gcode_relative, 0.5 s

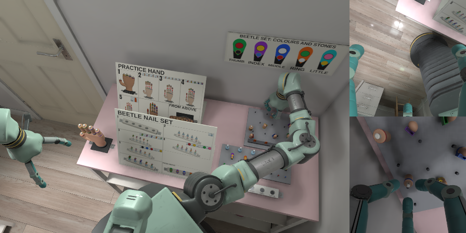R 162 -775 63, 3 -3 -100, 23 97 -3, 29, tips 0 -23 146, 19 11 146, -20 11 147. L 442 99 397, 0 0 -100, 0 -100 0, 142, tips 0 82 147, 71 -41 147, -71 -41 147. Base. Camera -84 -89 1149, 43 -25 -87, -63 -77 -8

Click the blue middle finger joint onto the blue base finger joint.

T1 G91 G1 X0.0 Y0.7 Z0.1 A-0.2 B-0.1 C0.0 S29.6
T2 G91 G1 X-0.1 Y0.3 Z0.2
